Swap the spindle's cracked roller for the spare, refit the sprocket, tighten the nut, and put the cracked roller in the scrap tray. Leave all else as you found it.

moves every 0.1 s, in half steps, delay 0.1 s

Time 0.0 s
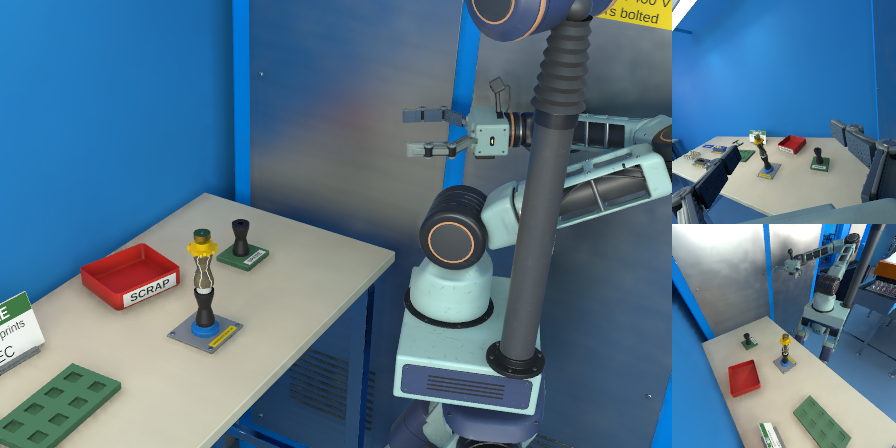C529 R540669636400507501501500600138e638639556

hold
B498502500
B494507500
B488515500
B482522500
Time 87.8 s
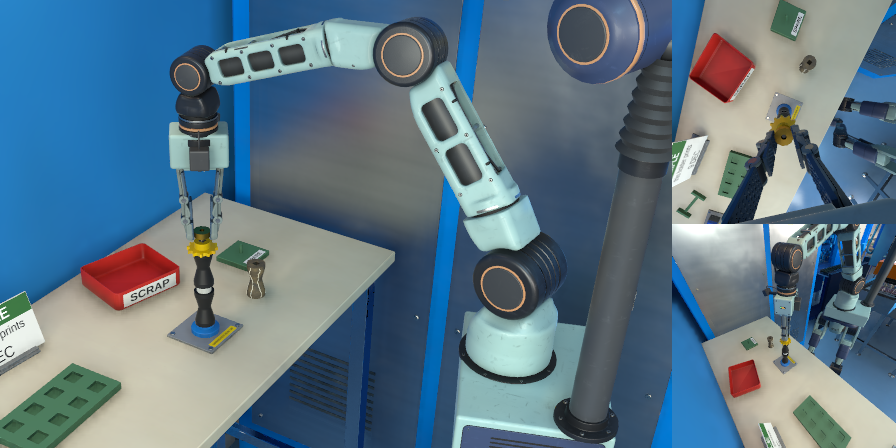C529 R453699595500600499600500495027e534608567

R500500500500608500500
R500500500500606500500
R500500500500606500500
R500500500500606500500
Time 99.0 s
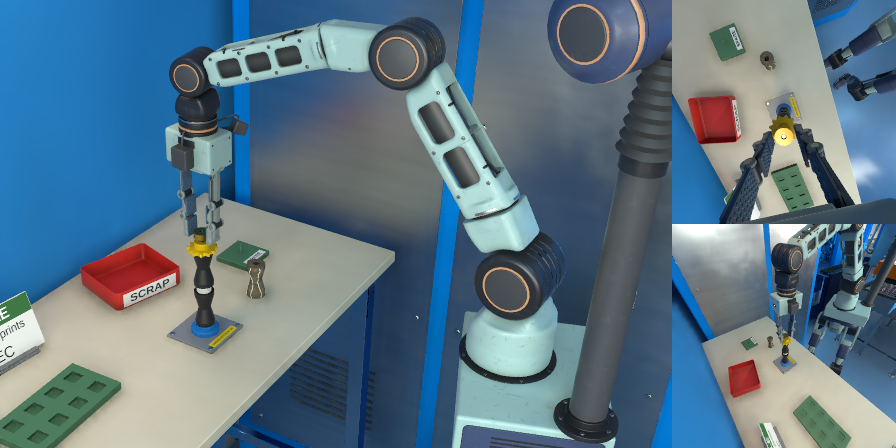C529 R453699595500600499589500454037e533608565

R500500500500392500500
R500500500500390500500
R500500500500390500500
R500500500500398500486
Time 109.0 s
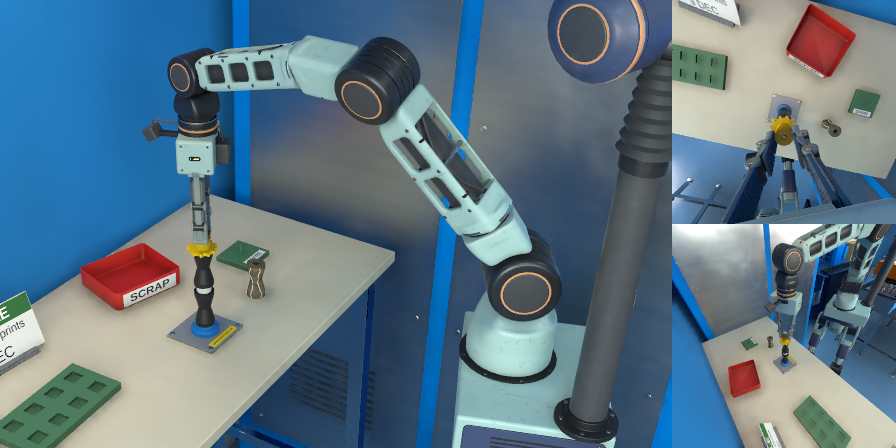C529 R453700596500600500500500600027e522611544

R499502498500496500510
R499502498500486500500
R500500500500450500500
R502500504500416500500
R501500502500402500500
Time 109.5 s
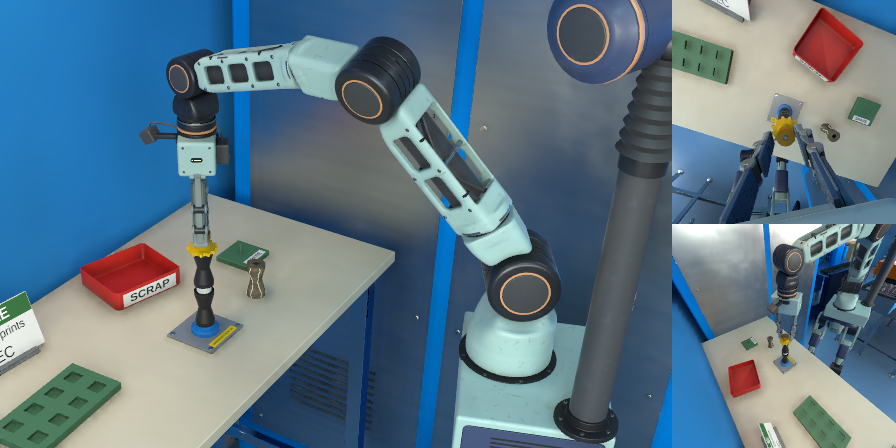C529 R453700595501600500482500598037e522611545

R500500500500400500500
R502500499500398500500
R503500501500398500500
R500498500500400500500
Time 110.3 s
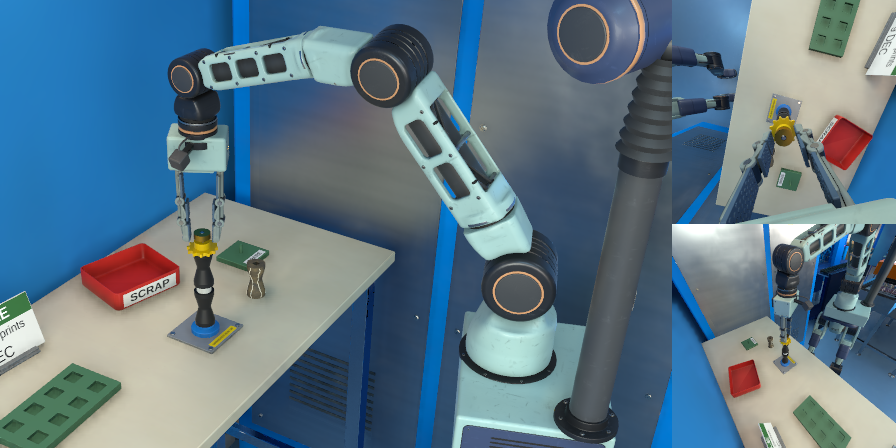C529 R453700595500600500403500477037e528608554

R500500500499400498500
R500500500499400498500
R500500500500398500500
R503500501498398501500
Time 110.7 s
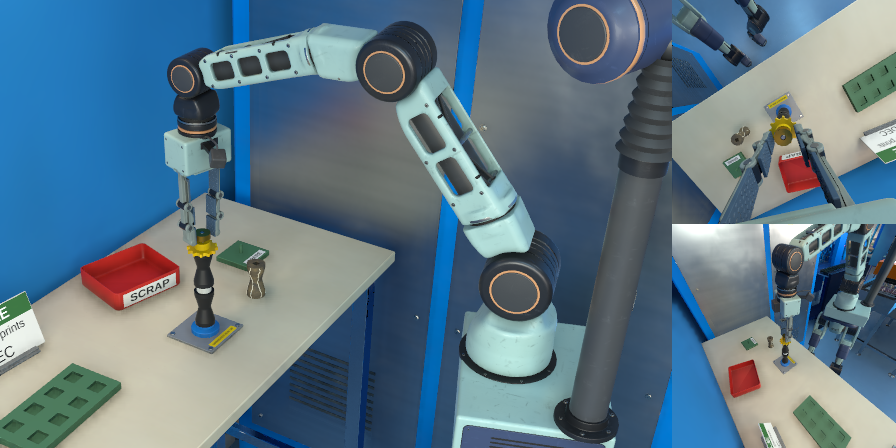C529 R453700595500600500445500416037e529608558

R502500499500398500500
R500500500500400500500
R500500500500398500500
R500500500500398500500
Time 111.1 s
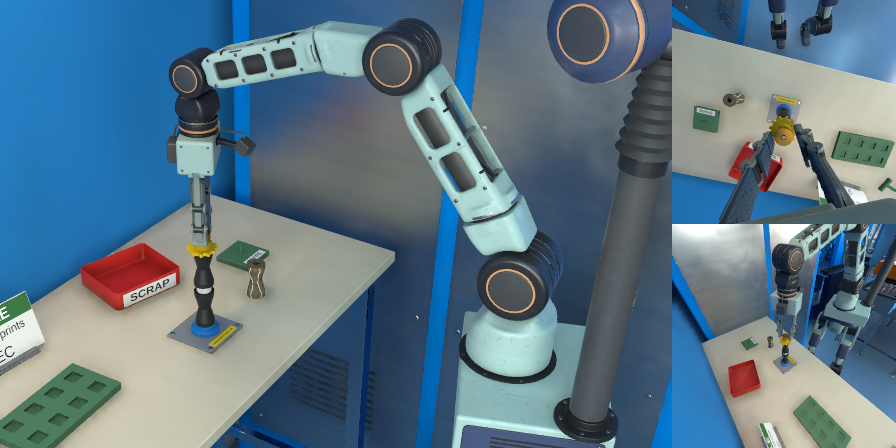C529 R453700595500600500518500402037e531608562

R500500500500404500481
R500500500500438500500
R500500500500474500500
R500500500500512500500
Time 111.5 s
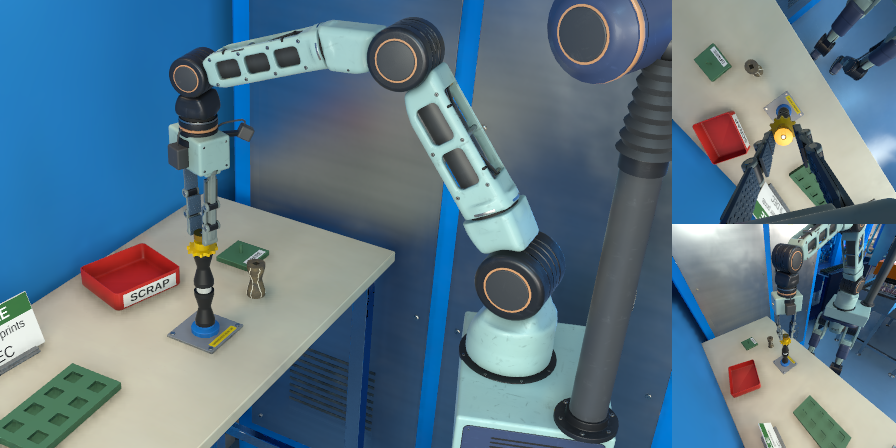C529 R453700595500600500568500426030e532608564

R500500500500546500500
R500500500500576500500
R500500500500598500500
R500500500500604500500
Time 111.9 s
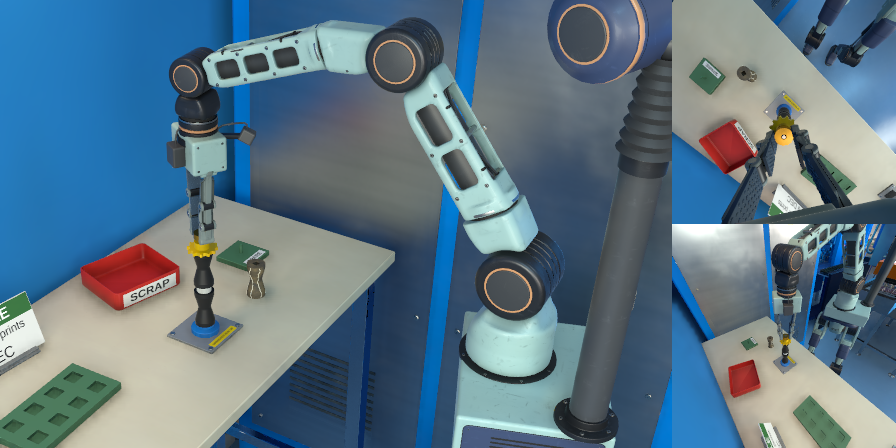C529 R453700595500600500534500406027e531608562

R500500500500608500500
R499500498500608500500
R499500498500606500500
R499500498500608500500
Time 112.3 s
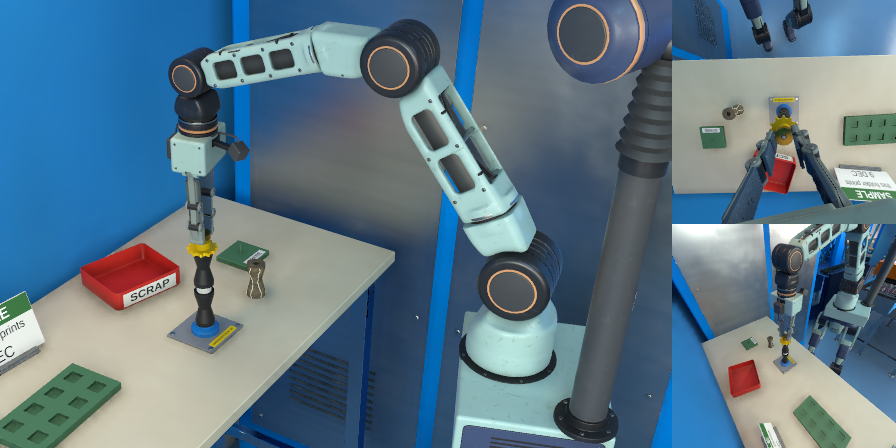C529 R453700595500600500465500406027e530608559

R499502498500608500500
R499502498500606500500
R499502498500608500500
R499502498500608500500
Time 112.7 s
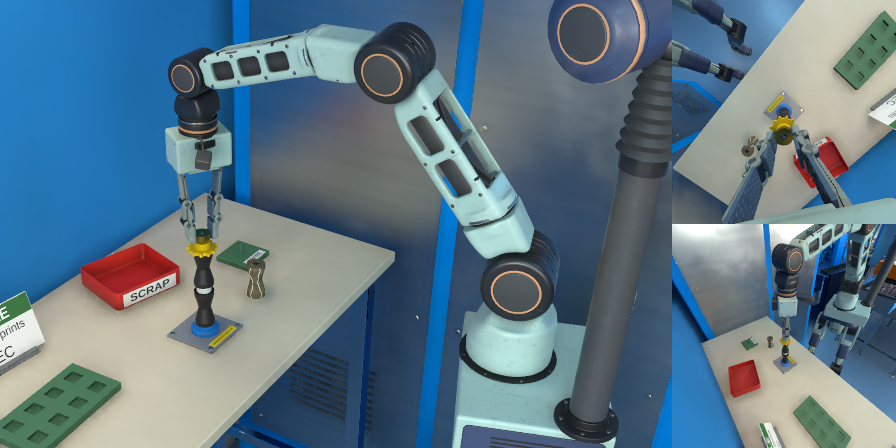C529 R453700596500600500404500471027e527608554

R499502498500600500500
R499502498500562500500
hold
hold
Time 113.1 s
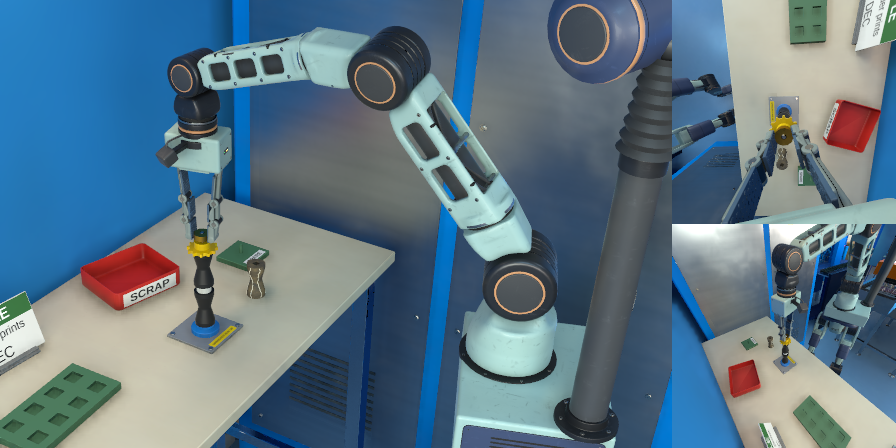C529 R453700596500600500404501529027e526609551

hold
R499500498500518500500
R499500498500538500500
R499500498500540500500
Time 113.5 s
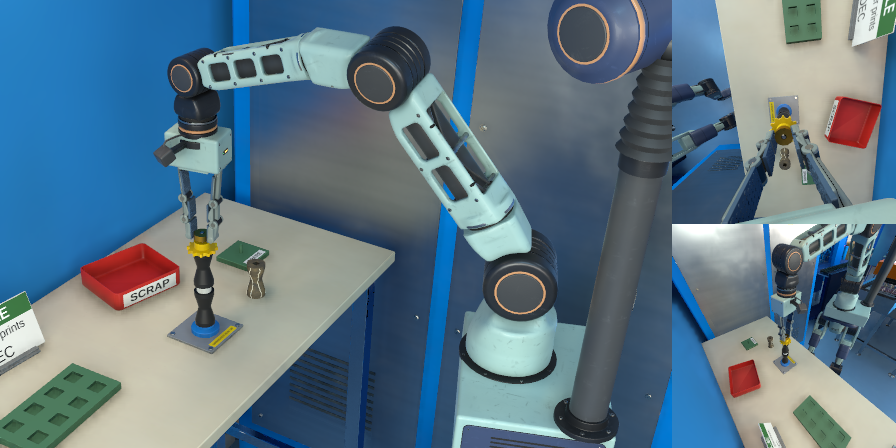C529 R453700596501600500408501539027e525609550

R499500498500536500500
R499500498500534500500
R499500498500530500500
R499500498500524500500
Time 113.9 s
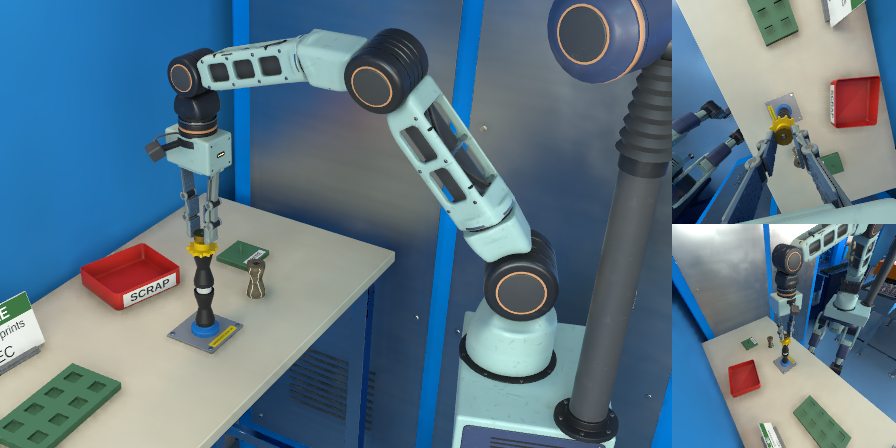C529 R454700596501600500421501561027e525609549

R499500498500520500500
R499500498500514500500
R499500498500508500500
R499500498500504500500
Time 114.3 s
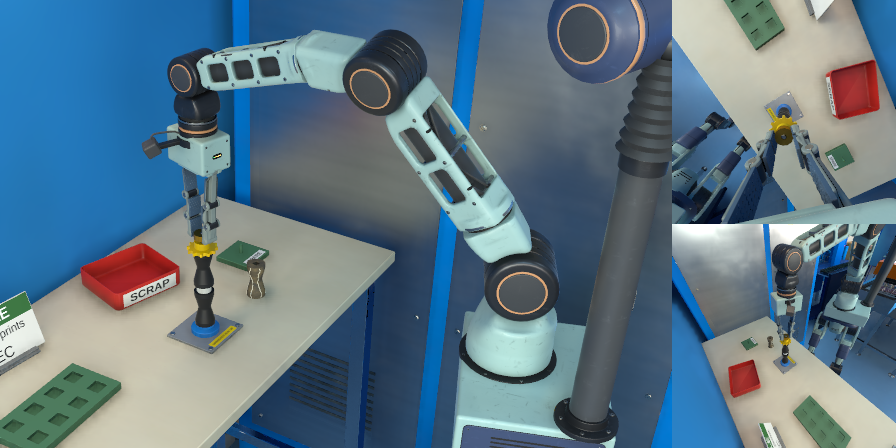C529 R454700596501600500429501571027e524609549

R499500498500504500500
R499500498500506500500
hold
R499500498500504500500
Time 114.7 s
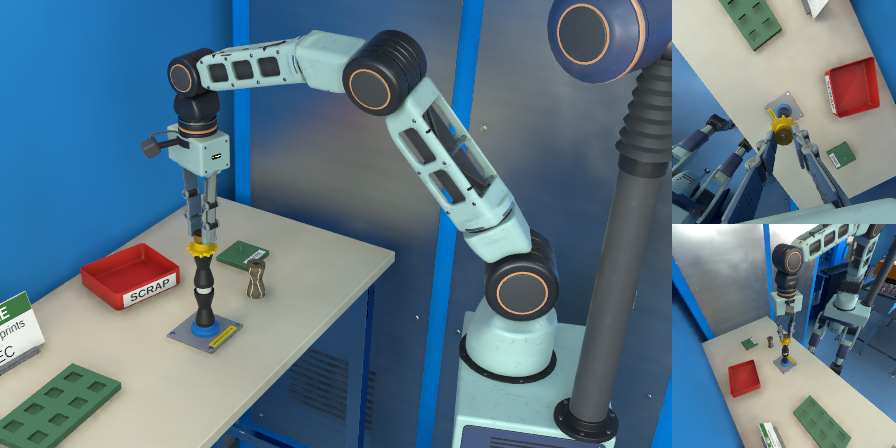C529 R454700596501600500431501573027e524609548

R499500498500506500500
hold
R499500498500504500500
R499500498500506500500
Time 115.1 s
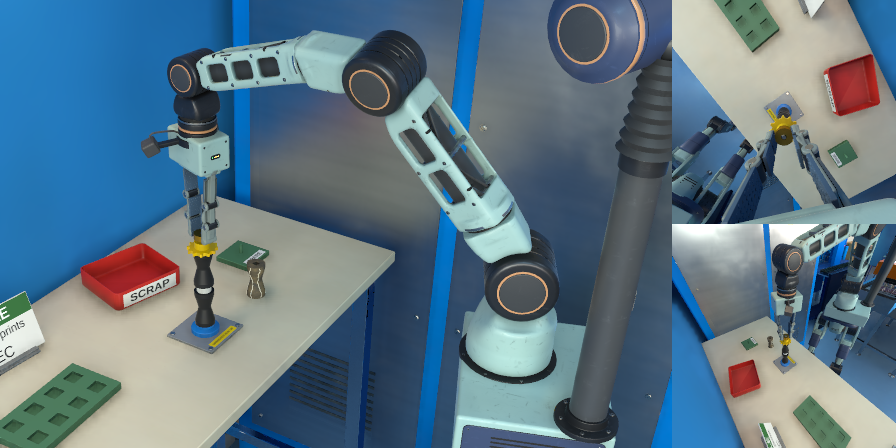C529 R453700596501600500433501574027e524609548

R500500500500500500500
hold
hold
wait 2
R500500500500500500515
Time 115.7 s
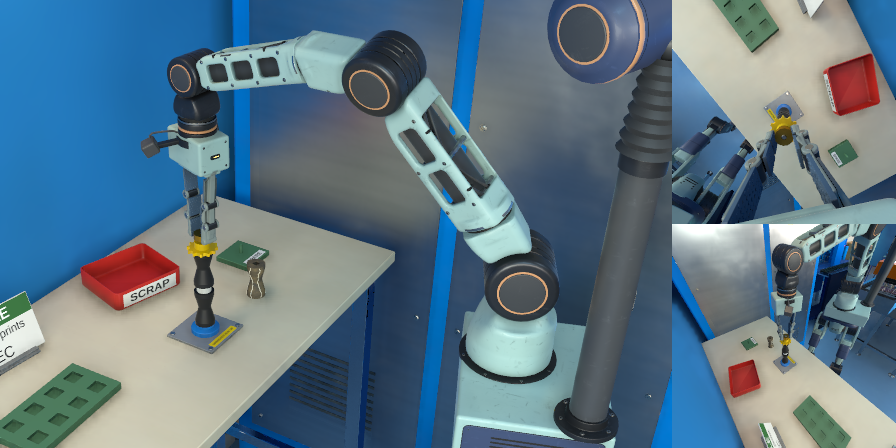C529 R453700595501600500433501574027e524609548

hold
hold
hold
hold
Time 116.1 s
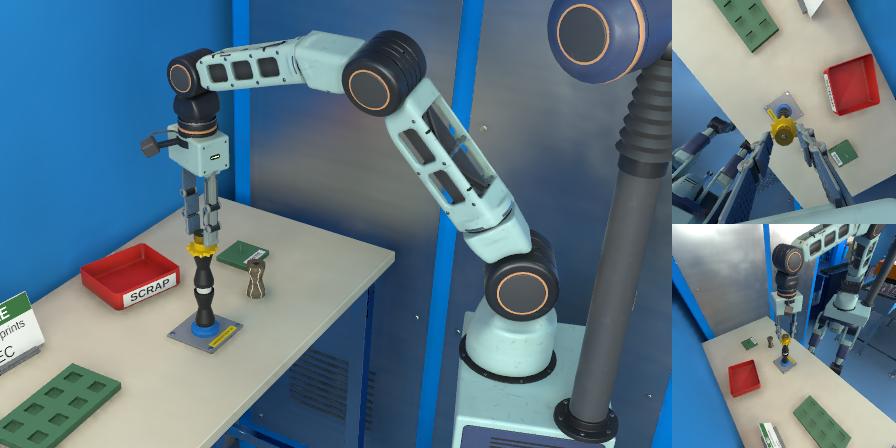C529 R453700595501600500433501575042e524609548

R500482500
R500460500
R509450507499506507500
R518456517497516514505
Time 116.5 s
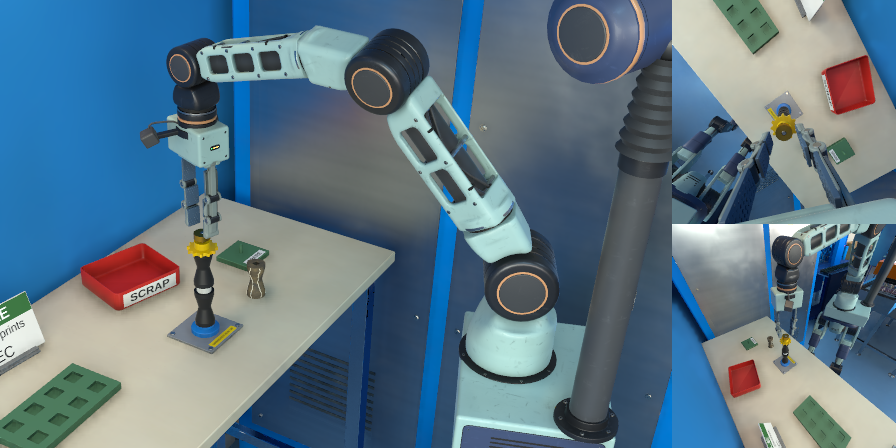C529 R454693596499600500434499576042e527607548

R531474528495524519500
R540494535494526522506
R544512538495526524500
R541524537496526523503
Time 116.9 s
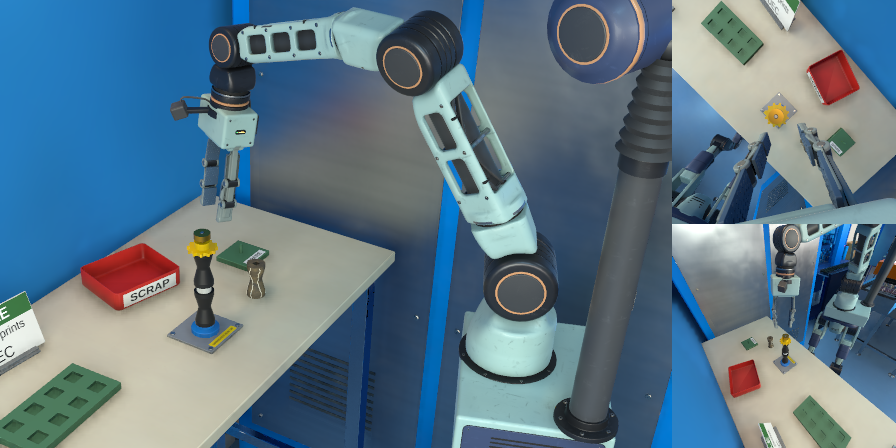C529 R462691603482598497450493587050e539601549

R538532534496528521500
R537538532494528522503
R534542530495528524500
R533544528495528524503
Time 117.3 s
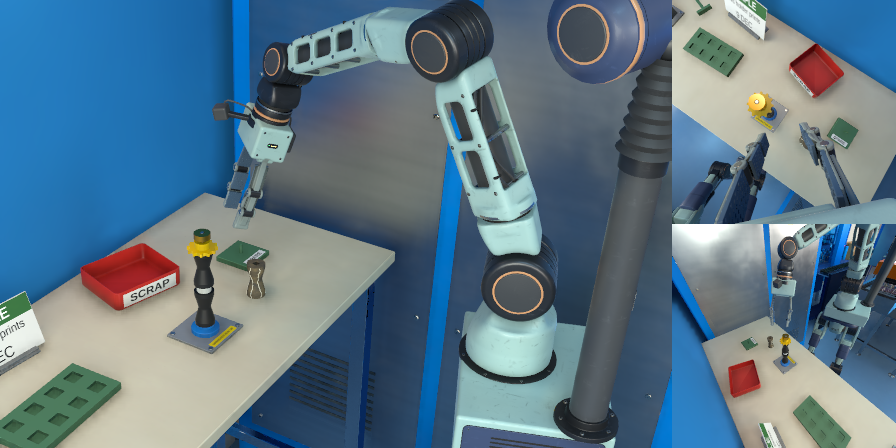C529 R469698609467594498468491594056e545598551

R530546527496526523500
R530548527496526523500
R529546525494526522500
R530546527494528522500
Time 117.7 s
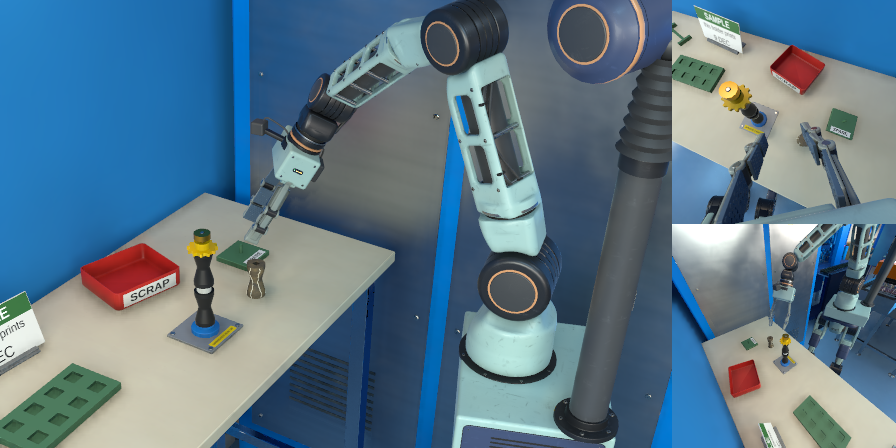C529 R476709616449586504493492599059e551597555

R528550527496528523500
R528550525496528523503
R527546524494526522500
R526544522496524521500
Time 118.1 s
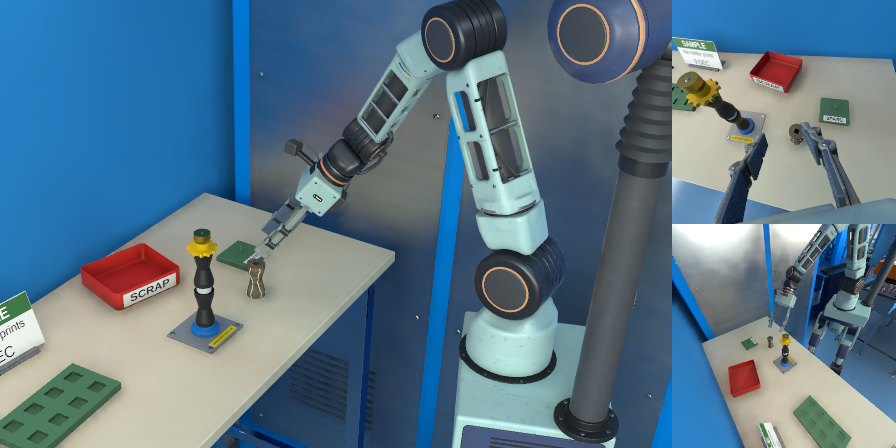C529 R482720622437577512515497599062e551599563

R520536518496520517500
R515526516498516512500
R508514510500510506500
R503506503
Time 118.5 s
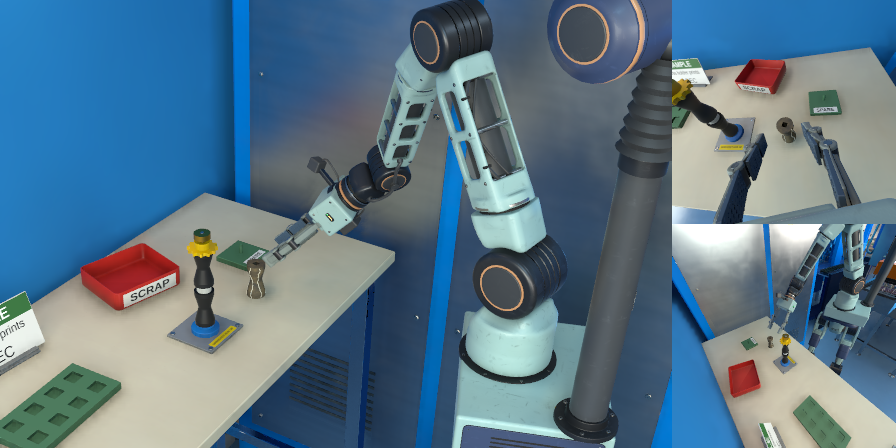C529 R486726625432571519527500596062e547602568

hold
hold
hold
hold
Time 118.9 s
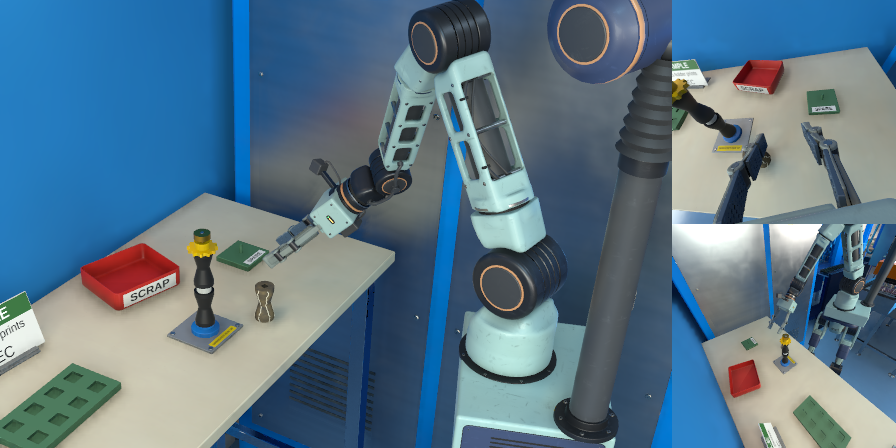C529 R486726625432571519527500596062e547602568

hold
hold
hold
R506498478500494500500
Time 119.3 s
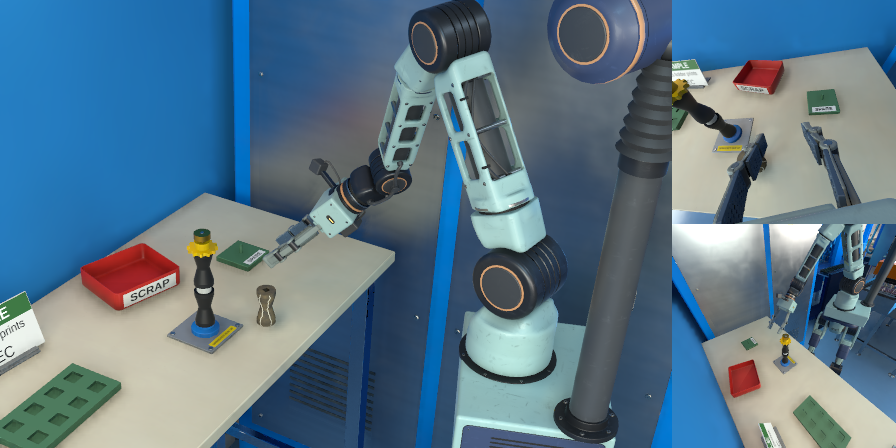C529 R486726625432571519527500596062e547602568

R513496454499488498500
R522496431498484496500
R522498422498482494500
R518500432498484496500
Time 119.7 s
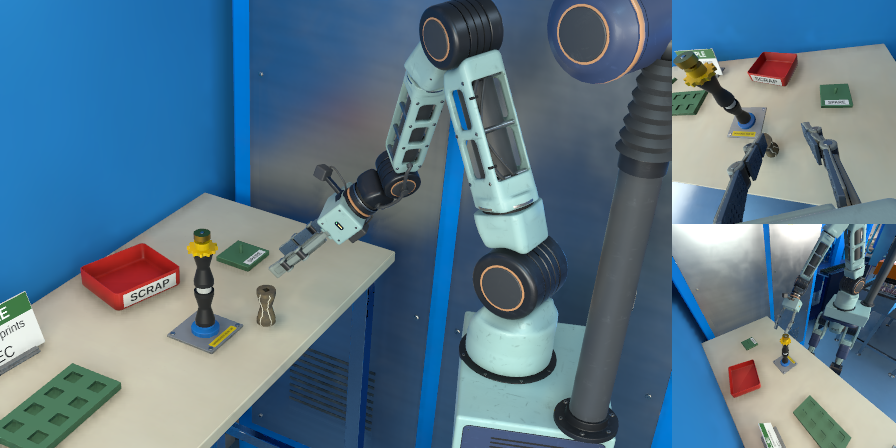C529 R490725611432572511516500599062e552598563

R513502454498490496500
R505502476
hold
R500502500498498501500
